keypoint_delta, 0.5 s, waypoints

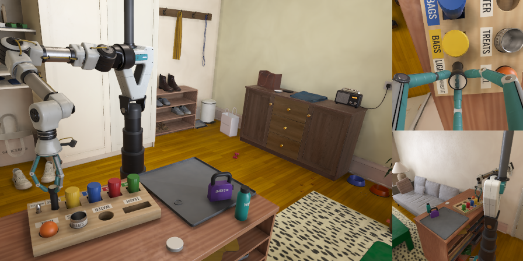R -486 607 911, 0 100 0, -3 0 -100, 28, tips 0 -20 198, 18 10 199, -18 11 199. Base. Camera 738, 3 35 94, 100 -8 0

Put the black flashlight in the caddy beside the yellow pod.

R500513500500501485501501515t500512497i481491493m518492494 B500500500
